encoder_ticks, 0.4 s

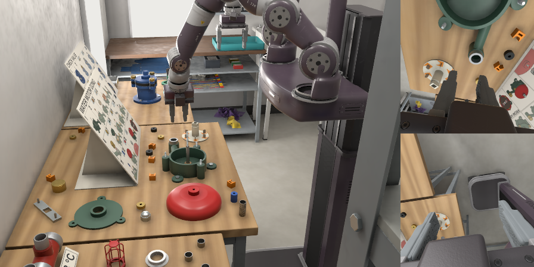R joints 52 -9 12 135 0 41 37, 203 -370 1163, 0 -1 -100, -100 -3 0, 94. L joints -23 44 6 102 33 25 86, 445 -29 1004, 1 -26 -97, 100 6 0, 32. Torso joints 830. Base. Camera 508 1242 1545, -10 -90 -43, -99 11 -1
2635,1951,2185,3583,2044,2515,2466,94,1790,2552,2111,3210,2429,2334,3026,32,830,0,0,2048

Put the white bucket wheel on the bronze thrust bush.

2636,1952,2185,3582,2045,2515,2464,94,1600,2682,2057,3072,2117,2414,3347,32,830,0,0,2048
